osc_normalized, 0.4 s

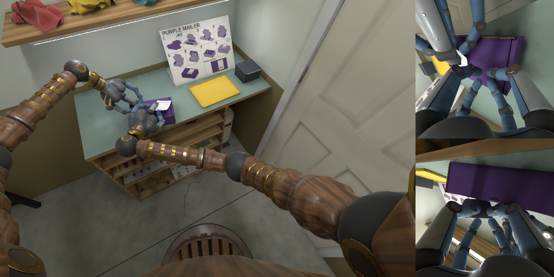R 736 180 964, 91 -21 -35, 37 78 50, 31, tips 0 -26 179, 19 1 176, 0 25 179, -25 0 179. L 789 261 949, 6 -57 -82, -76 51 -41, 23, tips 0 20 178, 22 0 179, 0 -22 179, -21 -2 179. Base. Head -7 57. Camera 104 -5 1646, 53 -7 -84, -13 -99 0

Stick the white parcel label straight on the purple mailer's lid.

[-0.007, -0.001, 0.004, 0.021, -0.003, 0.071, 0.67, 0.000, 0.000, 0.000, 0.037, -0.009, 0.005, 0.000, 0.000, 0.000, 0.000, 0.000, 0.000, 0.006, 0.000, 0.021, 0.000, 0.000, 0.000, 0.73, 0.000, 0.007, 0.000, 0.000, 0.000, 0.000, 0.000, 0.000, 0.000, 0.003, 0.003, -0.006, 0.000, 0.000, 0.000, 0.000, 0.000]
